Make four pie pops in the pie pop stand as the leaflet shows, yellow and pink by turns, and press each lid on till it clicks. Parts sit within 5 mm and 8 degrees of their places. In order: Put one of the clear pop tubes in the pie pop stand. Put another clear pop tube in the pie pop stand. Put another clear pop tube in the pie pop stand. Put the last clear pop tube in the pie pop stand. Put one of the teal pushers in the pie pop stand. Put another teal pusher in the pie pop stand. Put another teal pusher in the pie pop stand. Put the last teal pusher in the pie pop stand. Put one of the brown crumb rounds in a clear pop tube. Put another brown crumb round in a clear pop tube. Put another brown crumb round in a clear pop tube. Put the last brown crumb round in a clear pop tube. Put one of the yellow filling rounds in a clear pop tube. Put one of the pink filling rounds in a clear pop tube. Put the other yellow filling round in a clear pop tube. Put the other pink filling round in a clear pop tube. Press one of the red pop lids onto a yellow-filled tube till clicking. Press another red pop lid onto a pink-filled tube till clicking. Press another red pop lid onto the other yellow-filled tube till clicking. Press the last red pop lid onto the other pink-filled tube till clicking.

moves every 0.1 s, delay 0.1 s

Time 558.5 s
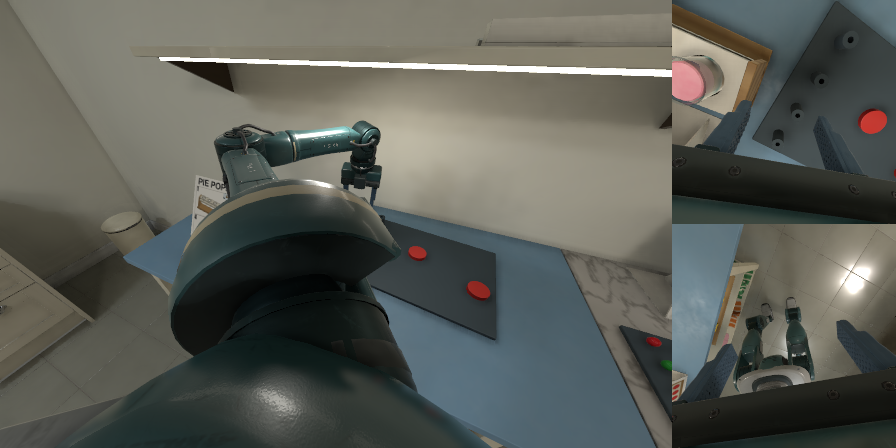C538 R579546213500600501526501403110e578504138 L524603395502600508598500478070e457543353 E575539

L545527484498510500500
L544528484498510500500
L545528485499510500500
L545528485499510500500
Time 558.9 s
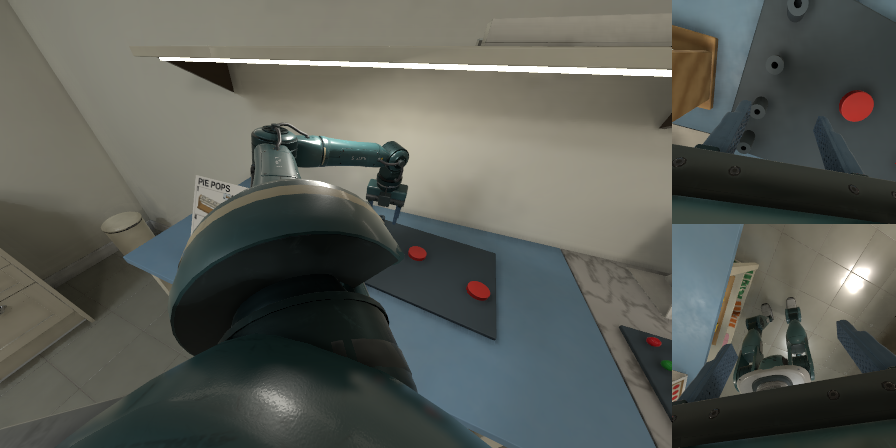C538 R579546213500600501526501403110e578504138 L542615388502600506594500465070e473544358 E575539

L544528484498511501500
L544527484498510501500
L542526485499509500500e545506502
L537524486499508500500
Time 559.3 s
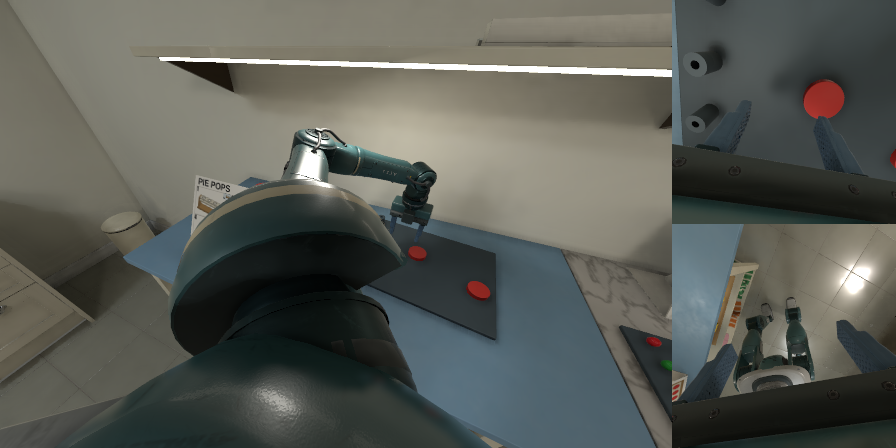C538 R579546213500600501526501403110e578504138 L560626381501600503588501452070e491546359 E575539

L528516491500507500500
L517511494500504500500
L508505497500502500500
hold
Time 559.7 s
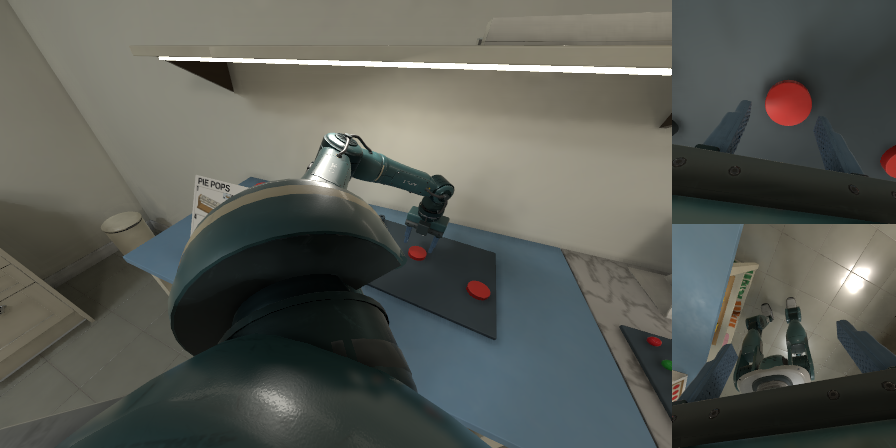C538 R579546213500600501526501403110e578504138 L569631379501600503584501446070e501548359 E575539

hold
hold
L502506501
L503512501
L502518500
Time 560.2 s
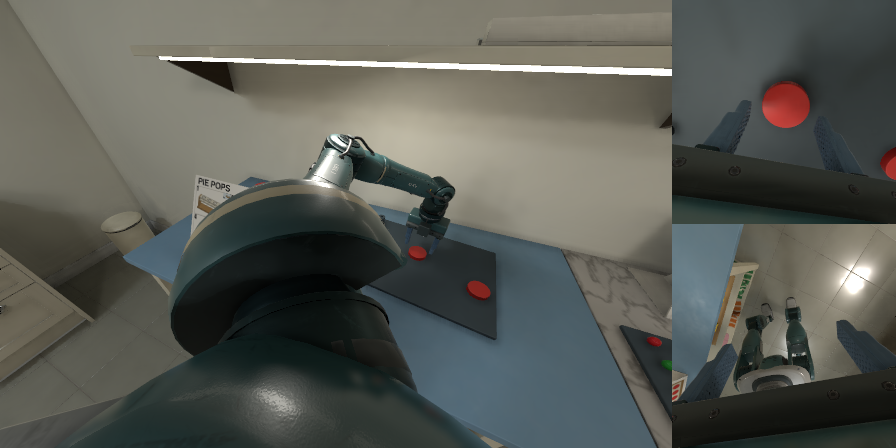C538 R579546213500600501526501403110e578504138 L570634379501600503584501446070e502549358 E575539

L500520500
L500515500
L500507500
L500502500
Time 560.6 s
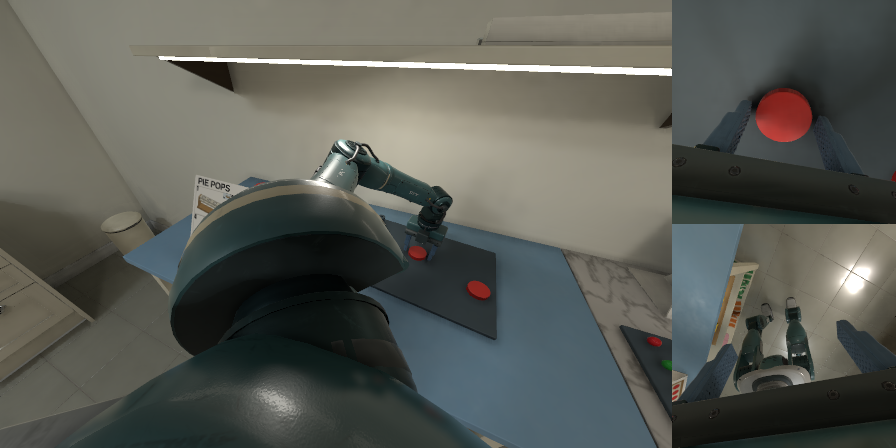C538 R579546213500600501526501403110e578504138 L570639379501600503584501446070e504551358 E575539

hold
hold
L500500500500500500478
hold
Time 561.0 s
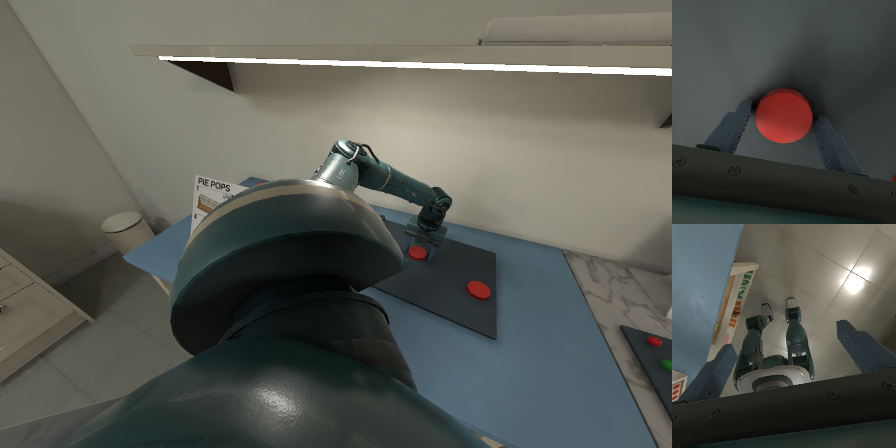C538 R579546213500600501526501403110e578504138 L570639379501600503584501446065e504551358 E575539

hold
hold
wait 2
L500493501
L497486502
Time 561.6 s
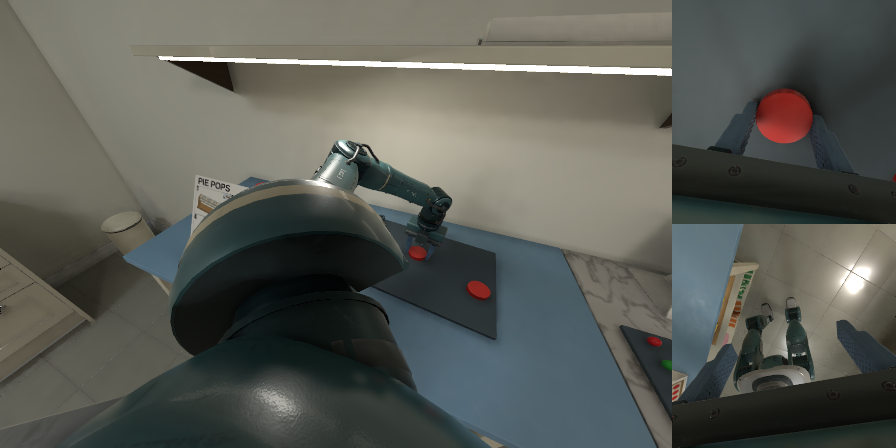C538 R579546213500600501526501403110e578504138 L570639379501600503584501446057e504551358 E575539

L487477505
L476471508500499500500
L465469512500495500500
L459471514500492500500
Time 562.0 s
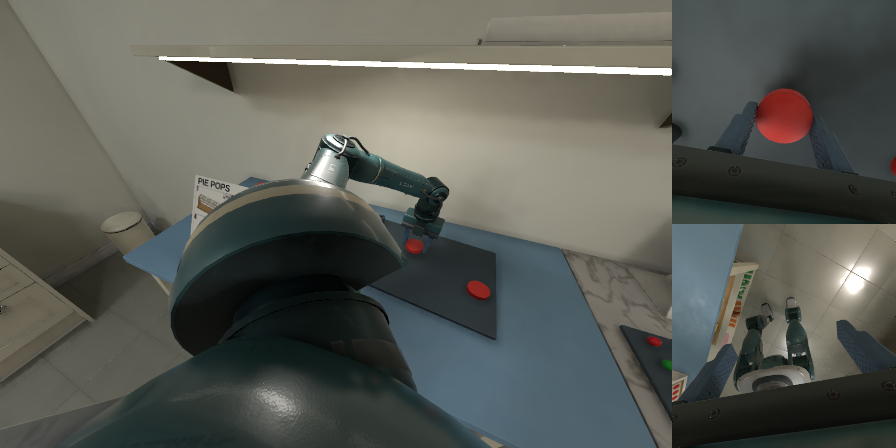C538 R579546213500600501526501403110e578504138 L561628382501600504585501448057e492547359 E575539

L456472515500490500500
L456473516500490500500
L456473516500490501500
L455473516500490501500
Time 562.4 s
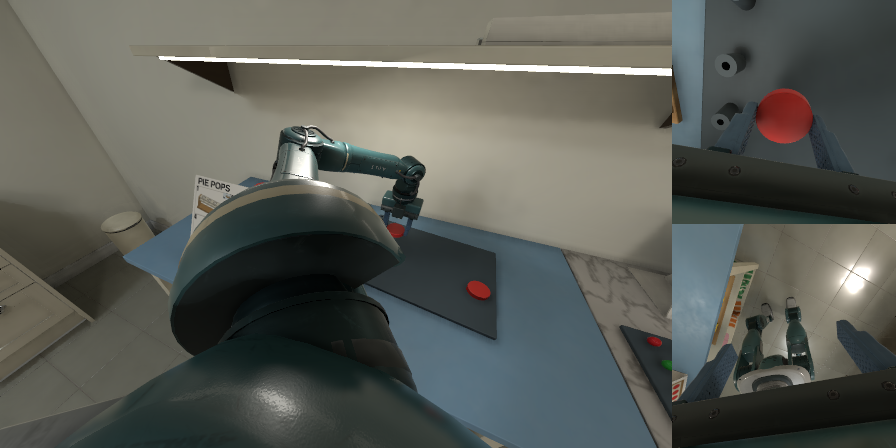C538 R579546213500600501526501403110e578504138 L545618388501600504591500459057e474544358 E575539

L455473515500490501500
L455473515500490500500
L456473516500490500500e469502487
L455475516500489500500e473504488
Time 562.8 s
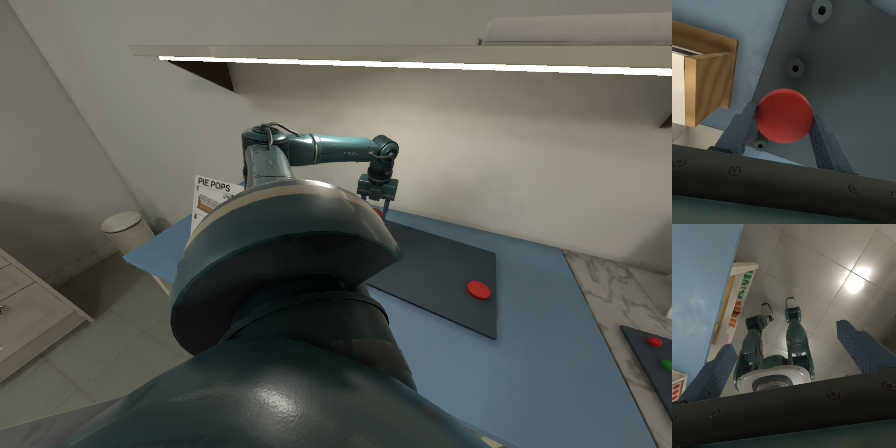C538 R579546213500600501526501403110e578504138 L526606394501600504596500472057e459543353 E575539

L454479516500489501500e475504488
L452483516500489501500
L450488517500489501500
L449492518500489500500
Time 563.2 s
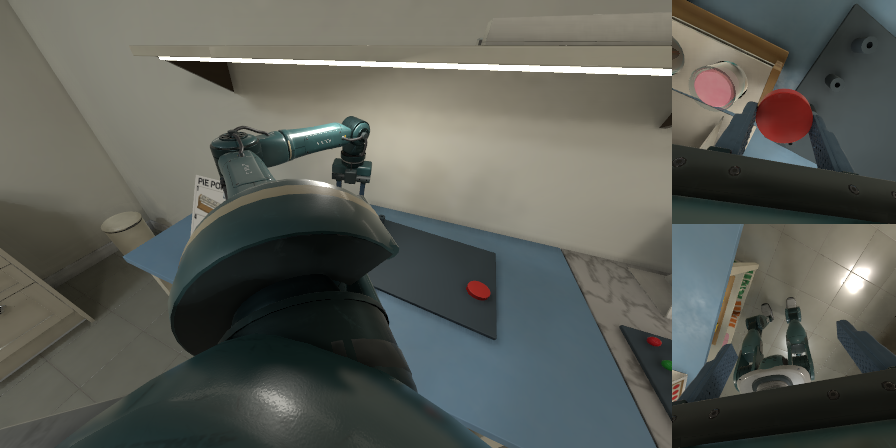C538 R579546213500600501526501403110e578504138 L507598401500600504599501487057e449544348 E575539

L449494518500488500500e483501489
L449494517500488500500e485503489
L452494516500489501500e490502493
L457495515500491501500
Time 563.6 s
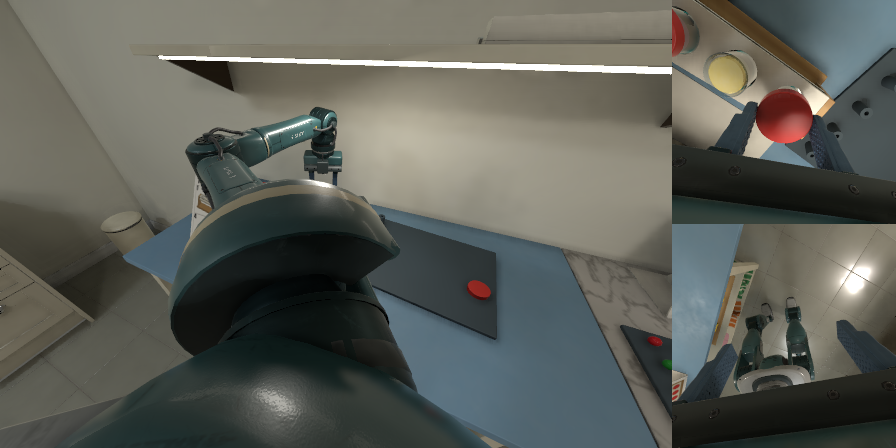C538 R579546213500600501526501403110e578504138 L486595409500600503600500504057e443545344 E575539

L469497511500493501500
L480498506500495500500
L491499503
hold
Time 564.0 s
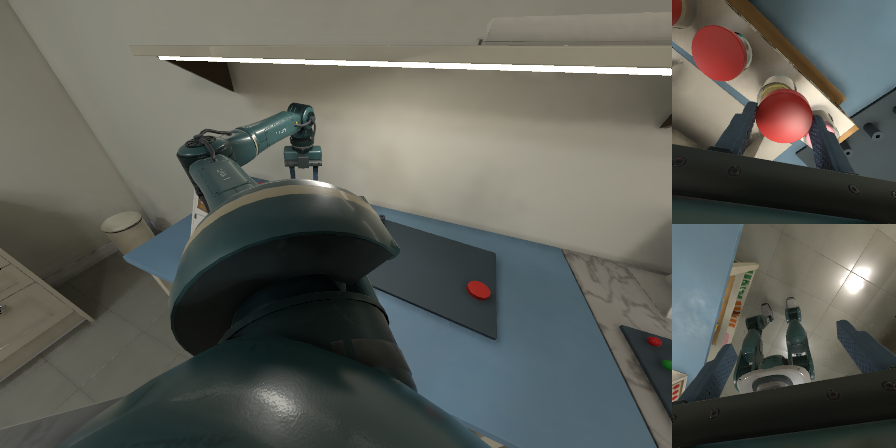C538 R579546213500600501526501403110e578504138 L474594413499600503599501514057e442544343 E575539

hold
hold
hold
hold
L498505499
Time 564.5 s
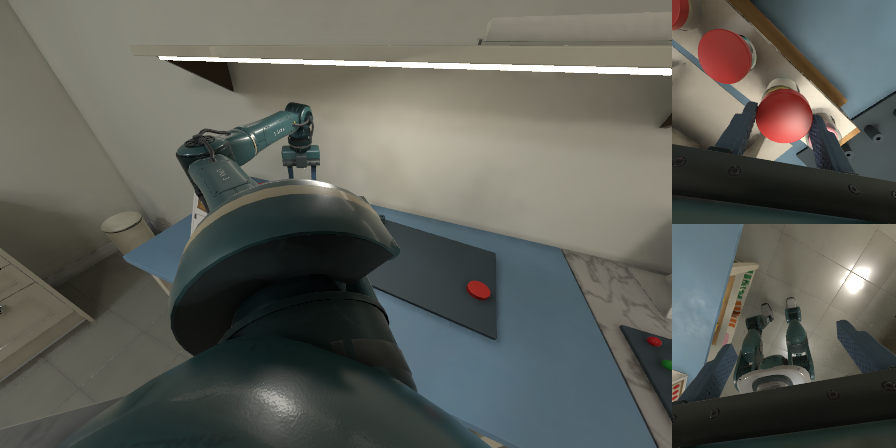C538 R579546213500600501526501403110e578504138 L474594413499600503599501514057e442544343 E575539

L497511498
L497517498
L498520498
L498518499
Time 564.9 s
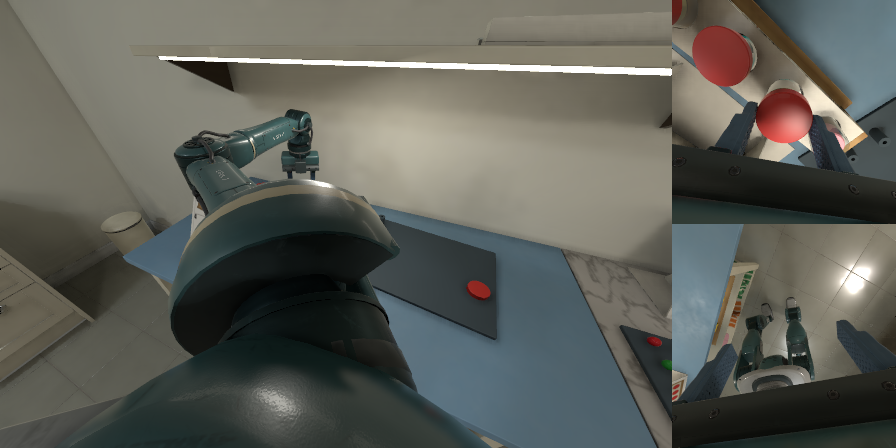C538 R579546213500600501526501403110e578504138 L473601412499600503599501514057e441545342 E575539

L499514500e499507498
L499510500e499505498
L500506500e500501500
L500504500
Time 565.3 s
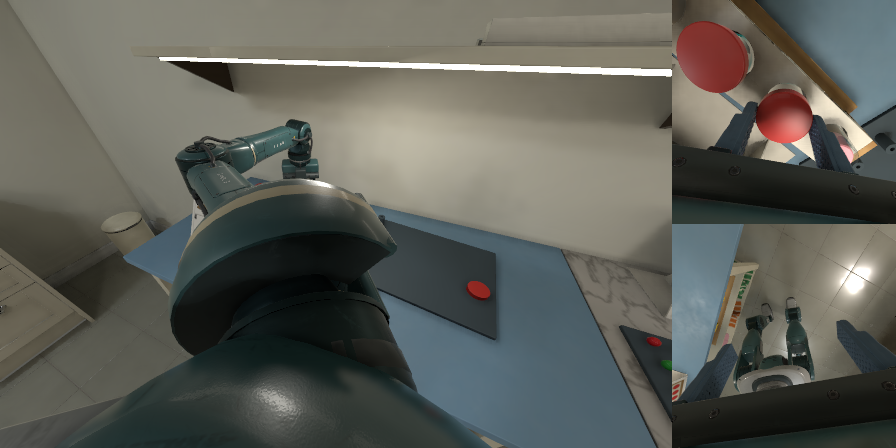C538 R579546213500600501526501403110e578504139 L473605412499600503599500514057e441546342 E575539

hold
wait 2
L499506500
L499509500
L499512500
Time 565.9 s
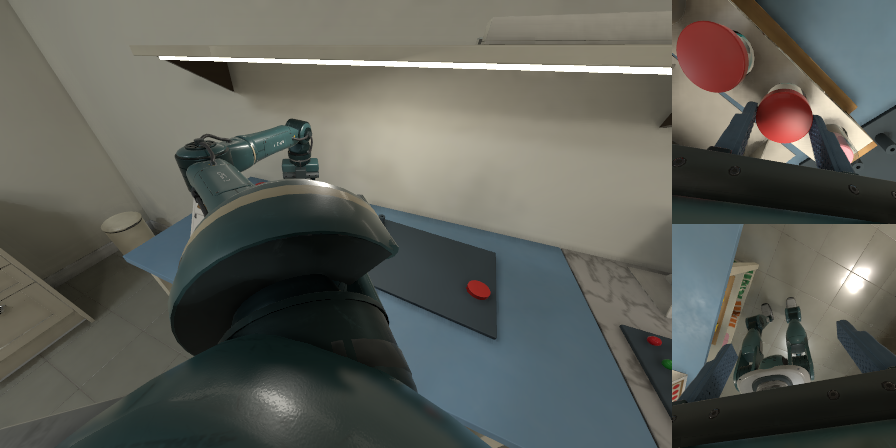C538 R579546213500600501526501403110e577504139 L473604412499600503599500514057e441546343 E575539

L499513500
L499512500
L499511500499501501500
hold
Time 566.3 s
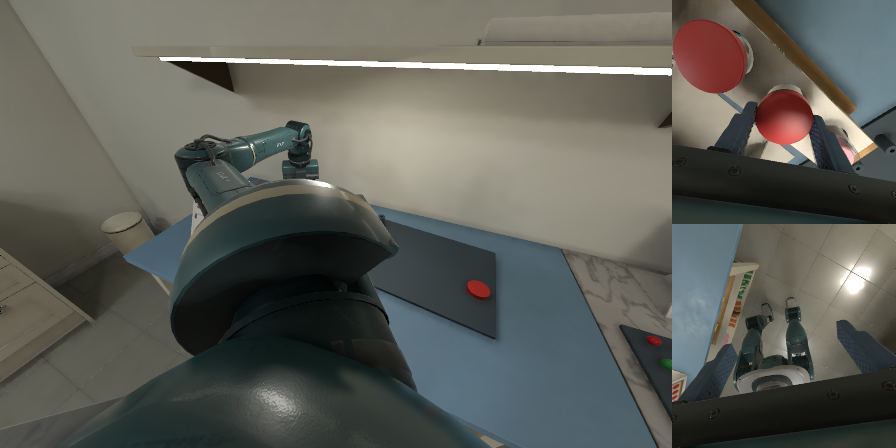C538 R579546213500600501526501403110e577504139 L473605413499600504599500514057e441546343 E575539

hold
L499505500
L499501500499500501513
L499500500
hold
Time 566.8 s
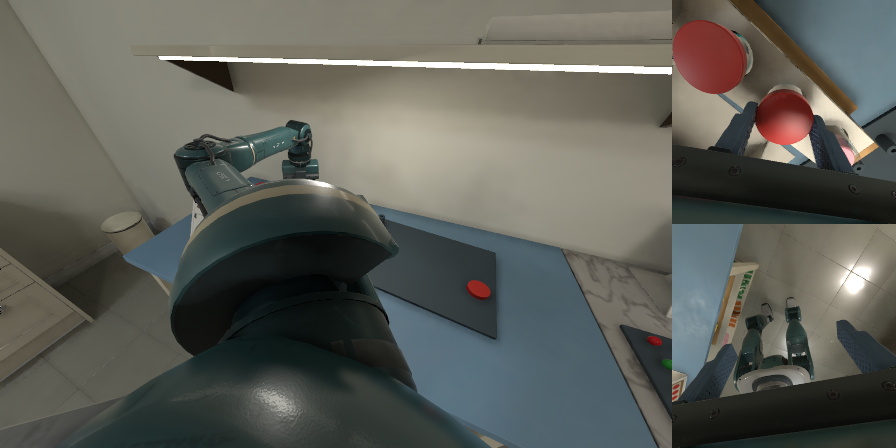C538 R579546213500600501526501403110e577504138 L472605412499600503599501514061e441546342 E575539

hold
L500498500
L500493500
L503486499
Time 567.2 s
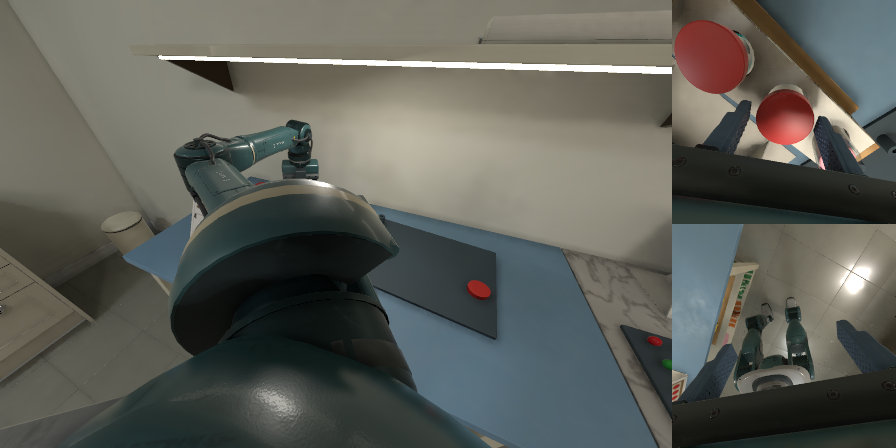C538 R579545213500600501526501403110e577504138 L472605412499600503599501514070e441545342 E575539

L513480493e500499500
L526478487500501500500e501500501
L538486481500505500500e502501501
L546496476500509500500
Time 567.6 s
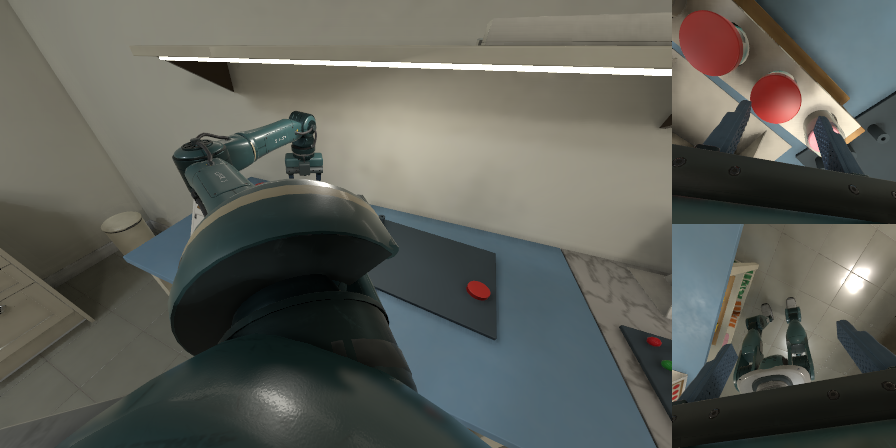C538 R579546213500600501526501403110e578504138 L480597408499600503599501512070e441545342 E575539

L551502474500510500500
L551505474500510500500
L551506474500511499500
L550507474499511499500e516502511
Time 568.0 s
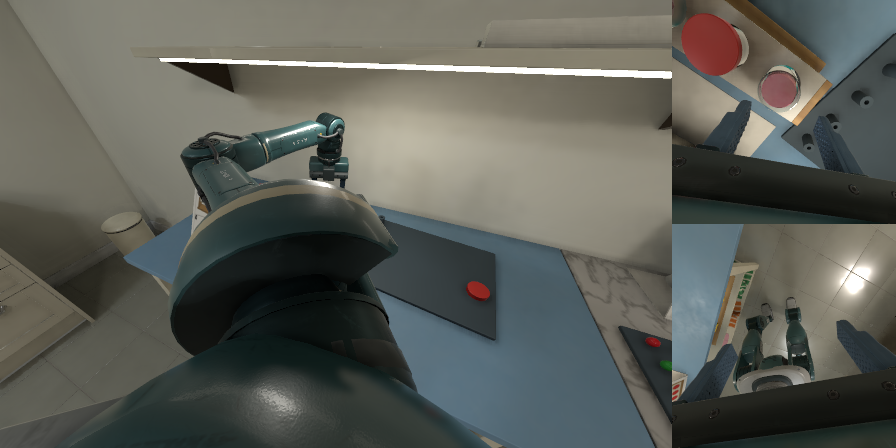C538 R579547213500600501526501403110e578505138 L500598397499600504600501498070e445545345 E575539

L550509474499510499500
L550511474500510500500
L549514474500510500500
L549516474500511499500
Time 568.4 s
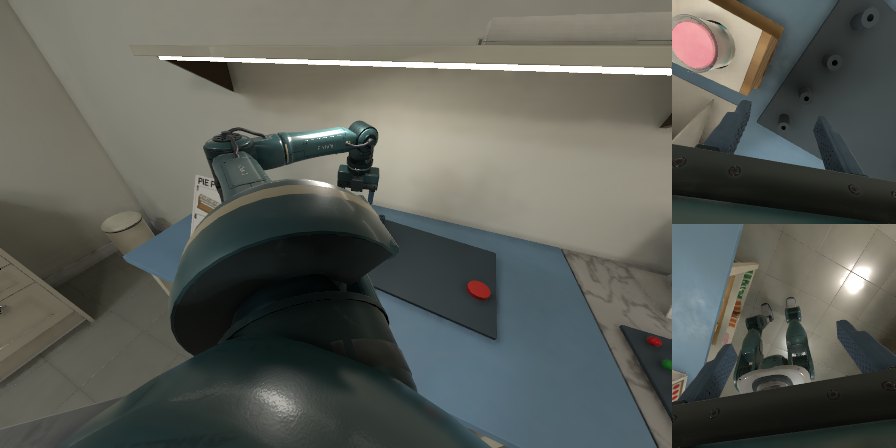C538 R579546213500600501526501403110e578504138 L521601386499600504598501483070e455544351 E575539

L549518474500511499500
L549518474500510500500
L548517475500510500500
L548517475500510499500
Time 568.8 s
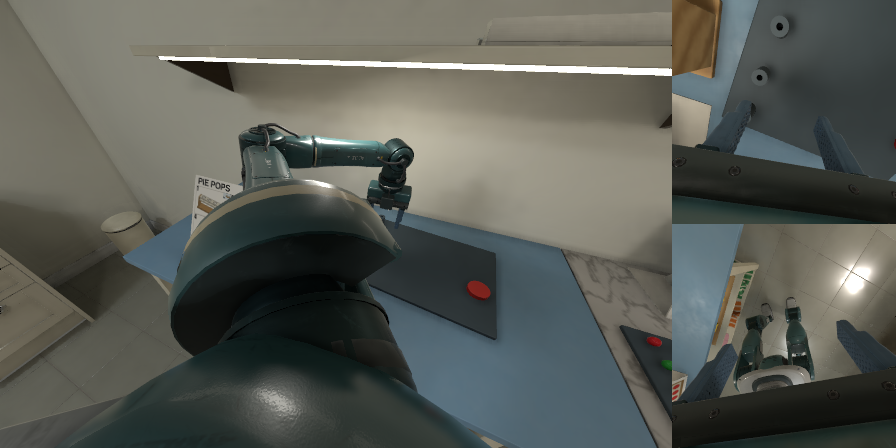C538 R579546213500600501526501403110e578504138 L541609375500600504595502468070e470543357 E575539

L548517475499510499500
L548517474499510499500
L548517474500510499500e547501504
L548518474500510500500
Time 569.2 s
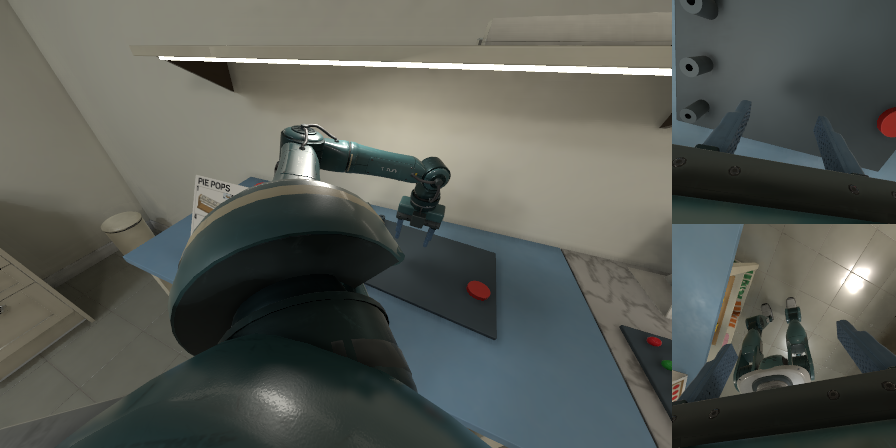C538 R579546213500600501526501403110e578504138 L561616364501600503589501455070e489545359 E575539

L549516475500510500500
L548518474500510500500
L548517474500510499500
L547517474500510499500
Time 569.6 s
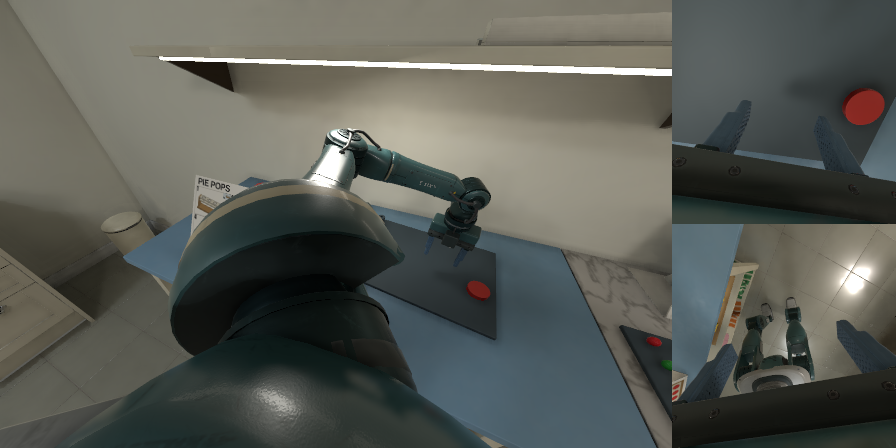C538 R579546213500600501526501403110e578504138 L581623354501600503582501443070e510547357 E575539

L546516476500510499500
L542515478500509499500
L531511483500507500500
L519507489500504500500
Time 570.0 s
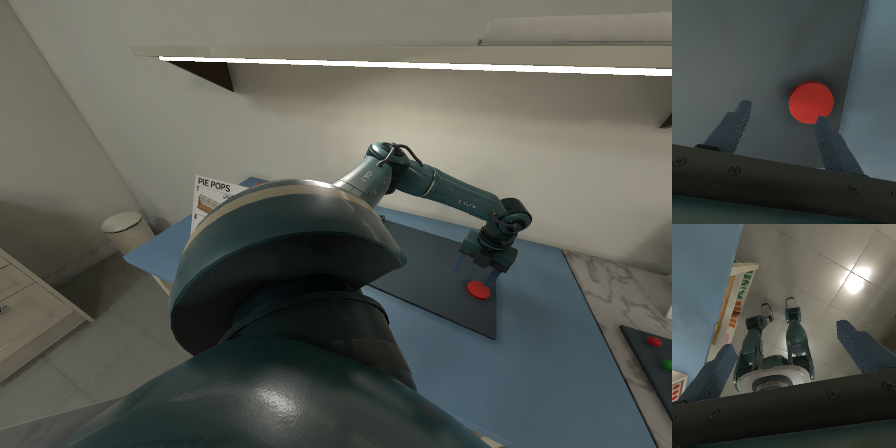C538 R579546213500600501526501403110e577504138 L599629344502600503574501432070e527552349 E575539

L509503496
hold
L500500500
hold
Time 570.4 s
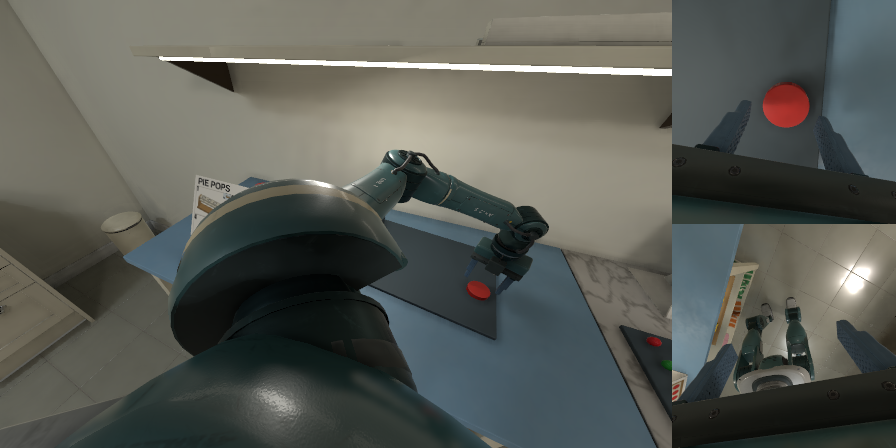C538 R579546213500600501526501403110e578504138 L602630342502600503572501431070e530552348 E575539

L500501500
L501506499
L501513498
L501519498
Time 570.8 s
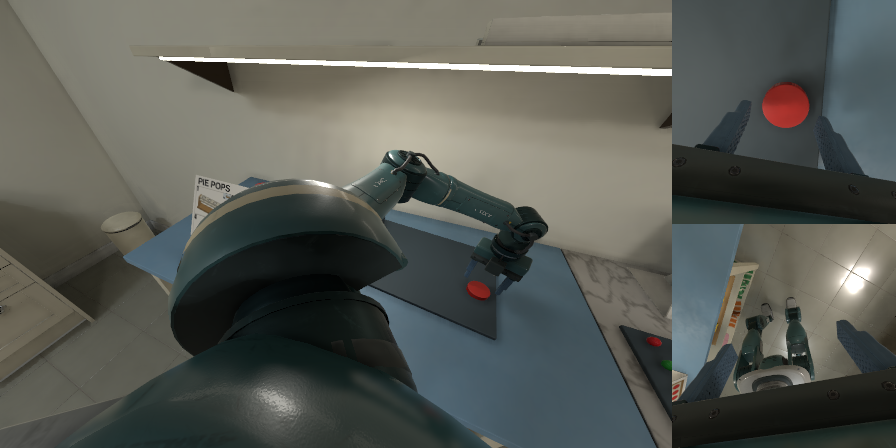C538 R579546213500600501526501403110e578504138 L603633342502600503572501431070e531554347 E575539

L500520500
L500515500
L500507500
hold
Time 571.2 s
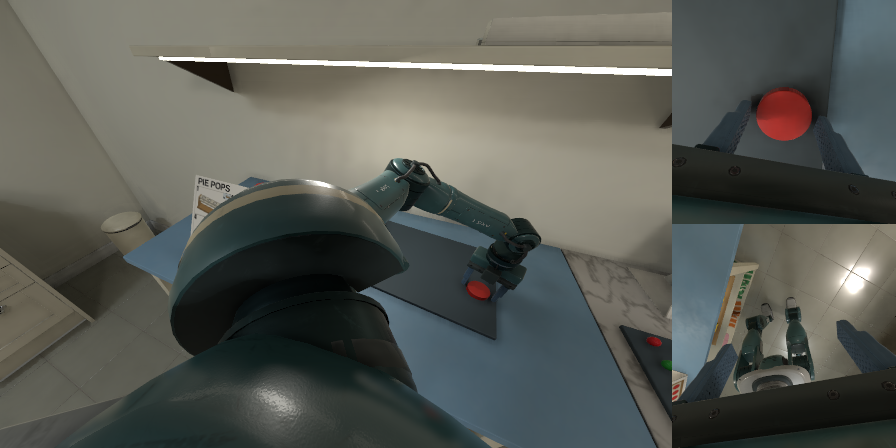C538 R579546213500600501526501403110e578504138 L603639341502600503572501431070e532556346 E575539

L500501500
L500500500500500500478
L500500500
hold
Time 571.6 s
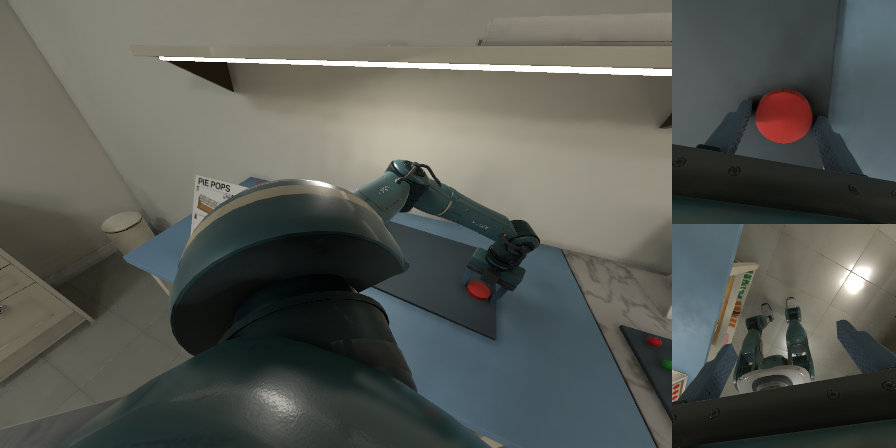C538 R579546213500600501526501403110e578504138 L603639342502600503572501431059e532557346 E575539

hold
hold
hold
L499493501
L496486502
